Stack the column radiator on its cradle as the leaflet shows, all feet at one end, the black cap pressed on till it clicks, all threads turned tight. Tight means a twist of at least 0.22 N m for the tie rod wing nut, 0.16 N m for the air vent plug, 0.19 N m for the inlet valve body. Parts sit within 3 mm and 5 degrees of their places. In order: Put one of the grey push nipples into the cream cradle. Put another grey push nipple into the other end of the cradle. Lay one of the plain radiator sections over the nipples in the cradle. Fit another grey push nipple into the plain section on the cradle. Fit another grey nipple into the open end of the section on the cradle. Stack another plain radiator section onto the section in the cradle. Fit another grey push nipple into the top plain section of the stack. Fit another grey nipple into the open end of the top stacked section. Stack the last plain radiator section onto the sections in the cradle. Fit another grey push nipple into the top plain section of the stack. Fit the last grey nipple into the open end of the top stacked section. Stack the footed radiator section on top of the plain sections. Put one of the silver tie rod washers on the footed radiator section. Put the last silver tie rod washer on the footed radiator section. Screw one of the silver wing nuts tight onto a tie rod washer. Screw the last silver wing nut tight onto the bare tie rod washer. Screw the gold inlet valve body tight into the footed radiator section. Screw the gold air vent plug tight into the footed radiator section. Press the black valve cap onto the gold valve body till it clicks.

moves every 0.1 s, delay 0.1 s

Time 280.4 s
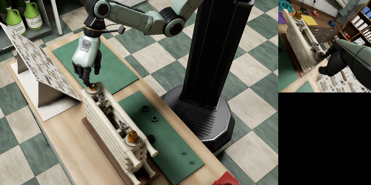C552 R457714439500600500458500409025t520527649i519591651m508552589r487549579e534699500

R523500491i500495499
R512500481i500499500
R499500477i500501500
R491500480
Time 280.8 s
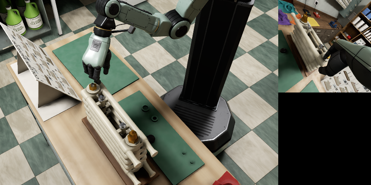C552 R465714437500600500458500409021t520527649i520583650m508552589r487549579e539702499

R486500486i499505501
R480500489i498508501
R476500492i497510502
R483501497i498507501
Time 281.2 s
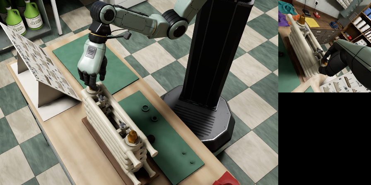C552 R461714429500600500459501409021t520527649i521582650m508552589r487549579e535697495

Ri499501500
Ri500498500
R502498500
R501499499499496501500i500498500
